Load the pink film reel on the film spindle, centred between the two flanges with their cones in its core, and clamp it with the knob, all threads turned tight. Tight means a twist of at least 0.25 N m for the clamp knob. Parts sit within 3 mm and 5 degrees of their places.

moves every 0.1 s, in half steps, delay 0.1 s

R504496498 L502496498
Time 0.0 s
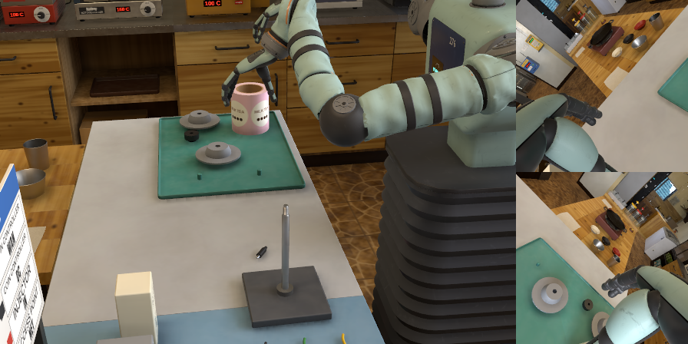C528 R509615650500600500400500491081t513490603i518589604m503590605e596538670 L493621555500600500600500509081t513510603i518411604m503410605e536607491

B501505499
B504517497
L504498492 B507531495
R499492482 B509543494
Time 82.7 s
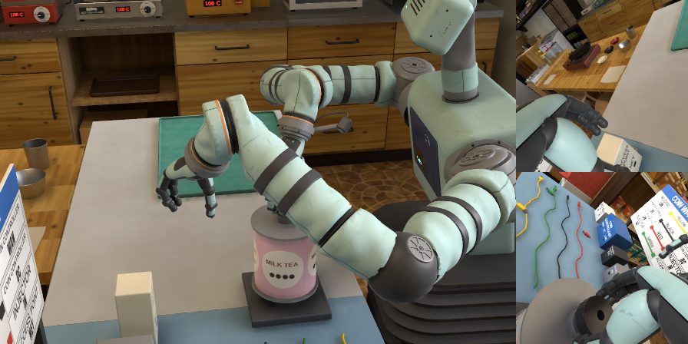C528 R511643484500600501470501405048t514509605i519570605m503569605e510625575 L472628455508599515589500455050t513492605i518429606m504430606e545622407

R500498502500400500500
R502498502500400500500
R502498504500398500500
R502496504500398500500t499501500i500499500m500499500e517484429
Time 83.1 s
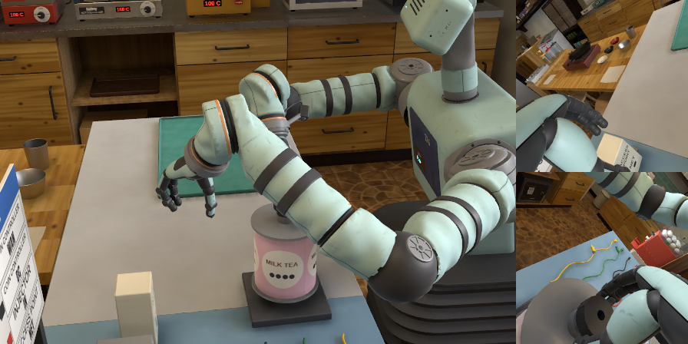C528 R510643485500600500537500407047t513509605i518570605m503569605e511630570 L472628455508599515589500455050t513492605i518429606m504430606e545622407

R502496504500398500500t499505500i500495500m500495500
R502496502500402502500
R500496502500432502500t500505500i500495500m501495500
R502498502500472502500t501506499m501498499
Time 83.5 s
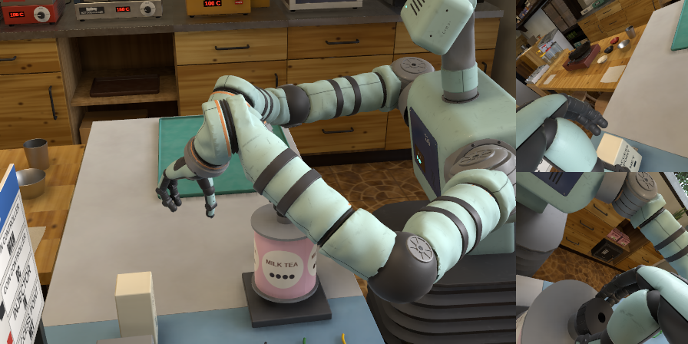C528 R510643485501600499591498459041t512512605i518566605m503566605e516623554 L472628455508599515589500455050t513492605i518430606m504430606e545622407

Rt502521495i500487497m501493498
Rt503535488i499478494m500489496
Rt503536487i499477493m500488496
R504496504502530502500t502531490i499479495m500487497
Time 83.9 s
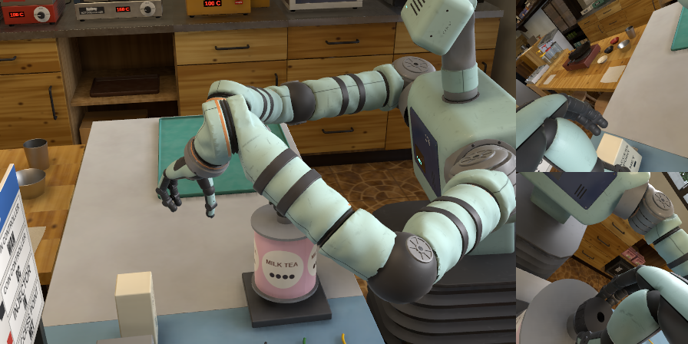C528 R510643485501600499596499471036t513516604i518564605m503565605e517621551 L472628455508599515589500455050t513492605i518429606m504430606e545622407

R504496504502572502500t502523494i500485497m501491498
R504496504500596500500t501516497i500490498m501494499
R502498504498602500500t501513498i499492499e481542572
R502498502498602500500t502511498i499493499m501495499
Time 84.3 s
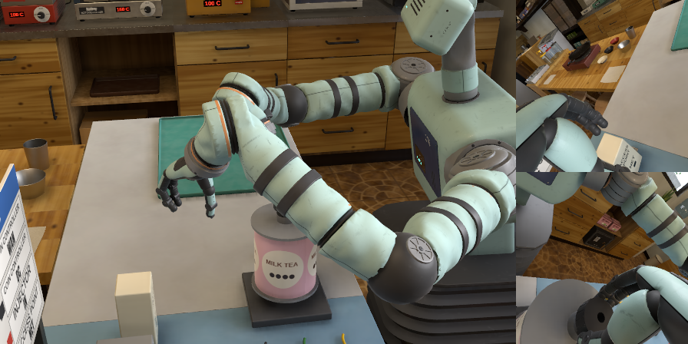C528 R510643484500600500573500432036t512515604i519563605m503565605e513627561 L472628455508598515589500455050t513492605i518429606m504430606e545622407

R502498502498602500500t502508499i499495500m501496500
R500498504498602500500t502506500i499496500e491486547
R500498504498602500500t502506499i499495499
R500498502500602500500t502508499i499492499m500494499e497448512
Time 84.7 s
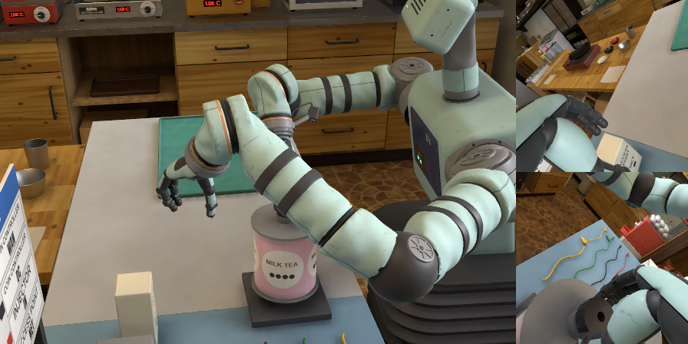C528 R511643484500600500494500400038t512515605i518566606m503566606e510626575 L472628455508598516589500455050t513492605i518429606m504430606e545622407

R500498502500602500500t501509499
R500498504500602500500t501512498i499490498m500493498
R500498504500602502500t501515497i499489498m500492498
R500498504500602502500t500514497
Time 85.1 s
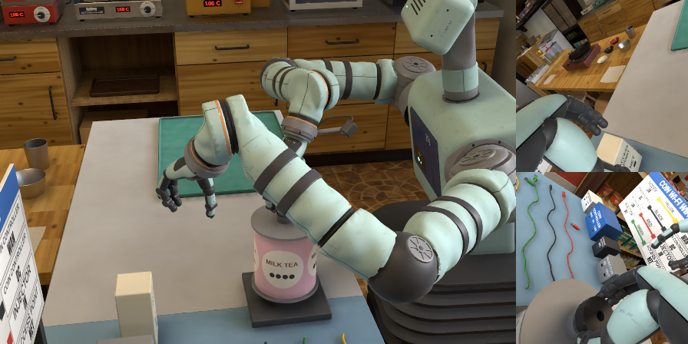C528 R511643484501600500426500433037t513515605i518565605m503565605e513607571 L472628455508599515589500455050t513492605i518429606m504430606e545622407

R500496506500602502500
R500496506502604502500
R500496506502602502500t500512498i499490499m501494499e566428415
R500494506500572502500t500506500i500496500m500498500
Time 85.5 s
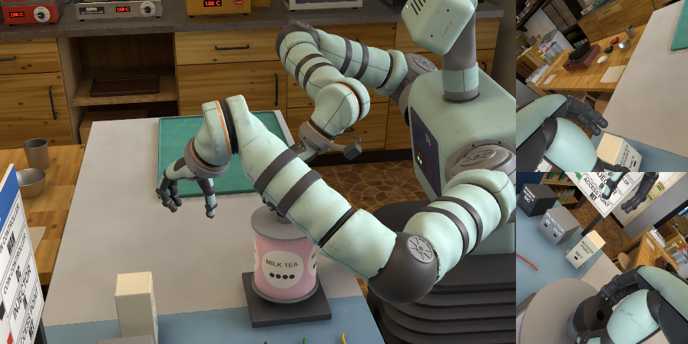C528 R510643484500600501400500505037t514515604i518565605m503564605e525587554 L472628455508598515589500455050t513492605i518429606m504430606e544622408

Rt499500500i500501500m500501500
R502496506500474500500t500499500m500502500
R502498506500428500500t500499500i500502500m500502500
R502498506500404500500t500498500i500502500m500503500e433586573 Le496502502
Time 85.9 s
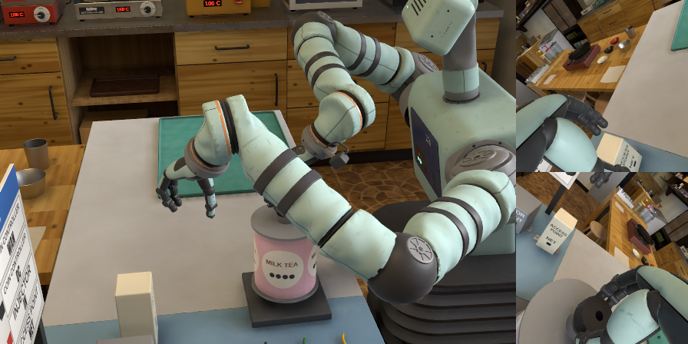C528 R510643484500600500400500509041t514513605i518567605m503566605e522590558 L472628455508599515589500455050t513492605i518430606m504430606e544622408

R502498502500400500500t499497500i500503500m500503500
R502498502500400500500i500503500
R504496502500398502500t500498500
R504498502500398500500t500498500i500499500
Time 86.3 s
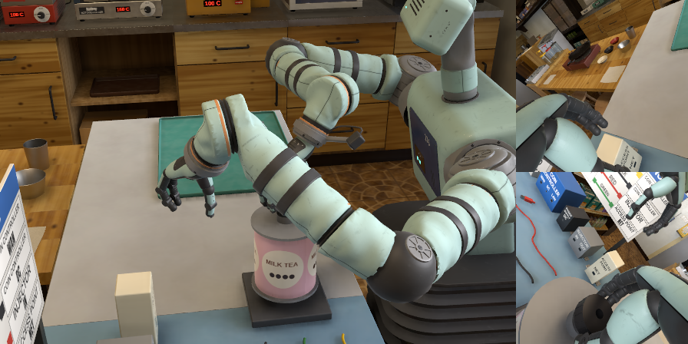C528 R510643484500600501416501445046t514511605i518569605m503569605e513606569 L472628455508599515589500455050t513492605i518429606m504430606e545622407

R500498504500398500500t499499500i500499500e490598525
R500498504498398500500
R500498504500400498500
R500498504500400500500e506540470
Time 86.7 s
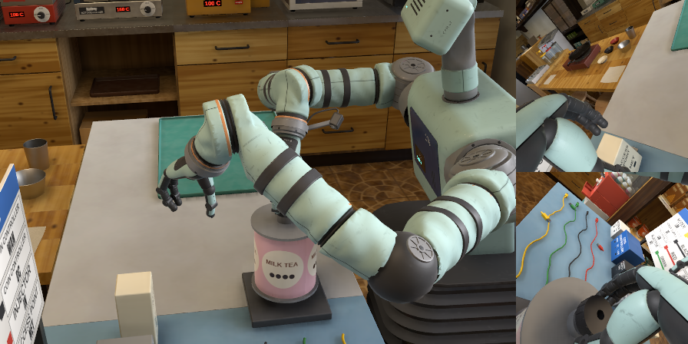C528 R511643484499600500489500401047t513510605i518569605m503569605e511627574 L472628455508599515589500455050t513492605i518430606m504430606e545622407

R502498502500398500500
R502498502500398500500
R502496504500400500500t500501500i500499500m500499500
R502496504500400500500t500505500i500495500m500495500
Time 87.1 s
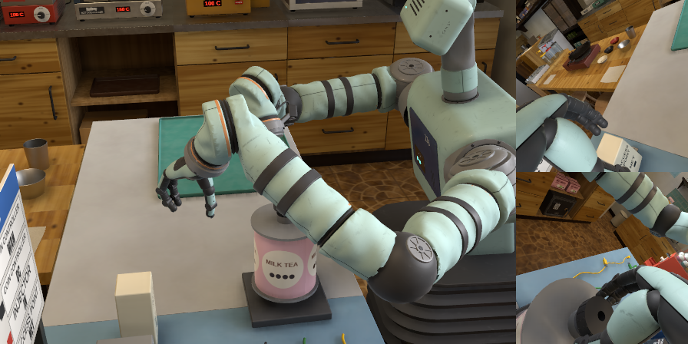C528 R510643485500600500555500416047t513510605i518569605m503569605e512629566 L472628455508599515589500455050t513492605i518429606m504430606e545622407

R502498502500400502500
R502498502500430502500i500495500m500495500
Rt500505499i499496499
R502496504502496502500t500522495i499487497m501493498
